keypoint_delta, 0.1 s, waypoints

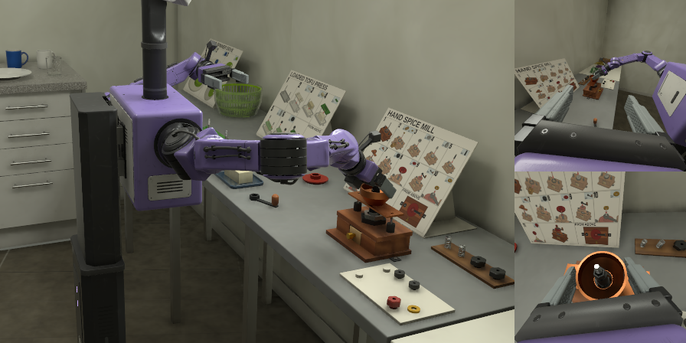R 337 621 1731, 58 64 50, 65 0 -76, 85. L -65 440 2166, 63 7 -77, -78 7 -63, 94. Base. Camera 784, 1 32 95, 100 -3 0

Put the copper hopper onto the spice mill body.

R499505501508499492494499506 L500500500 B500500500
